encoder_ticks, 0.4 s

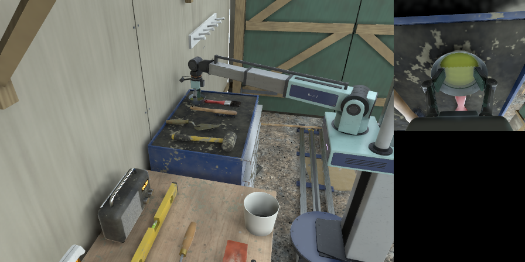R joints 16 93 198 198 0 -93 -16, 872 -238 95, 0 0 -100, 0 -100 0, 67. Torso joints 671. Camera 393 1348 898, 25 -81 -53, -96 -27 -3
2232,3103,198,198,2048,993,1864,67,671

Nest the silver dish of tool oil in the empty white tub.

2232,3115,199,199,2048,981,1864,67,672
